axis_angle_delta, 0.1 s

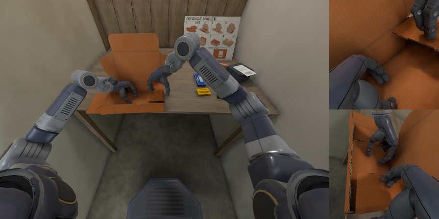R 517 25 96, -3 -5 -100, 47 88 -6, 72, tips 15 3 125, 24 91 125, 6 88 125, -10 40 66, -21 40 59. L 548 180 18, -6 -34 -94, -94 34 -6, 34, tips 17 -21 124, 23 -69 125, 7 -72 124, -10 -41 58, -22 -41 52. Base. Head 0 50. Camera 106 0 444, 65 0 -76, 0 -100 0

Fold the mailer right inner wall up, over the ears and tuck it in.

right position: 0.9 -0.3 -1.0; rotation: 0.58 -0.21 0.79 14.4; gripper: 7.4; thumb: 0.0 0.0 0.0; index: 0.0 0.0 0.0; middle: 0.0 0.4 0.1; ring: 0.0 0.0 0.0; little: 0.0 0.0 0.0
left position: 0.0 -0.1 -1.6; rotation: 0.05 0.76 0.64 0.3; gripper: 1.9; thumb: -0.1 -0.6 0.0; index: 0.0 0.0 0.0; middle: -0.1 0.3 0.0; ring: 0.0 0.0 0.0; little: 0.0 0.0 0.0
